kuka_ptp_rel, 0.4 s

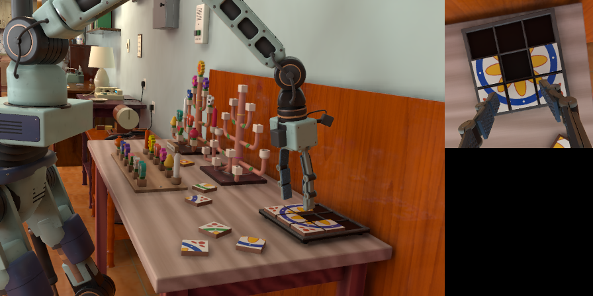R joints 13 54 13 80 -7 38 -36, 657 -23 78, 15 9 -98, 57 -82 1, 70. Torso joints 391. Camera 569 -1005 379, -9 98 -20, 99 10 6

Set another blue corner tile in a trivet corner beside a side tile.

PTP_REL {A1 0.22, A2 -10.38, A3 1.86, A4 22.93, A5 -0.76, A6 -12.06, A7 -0.83}
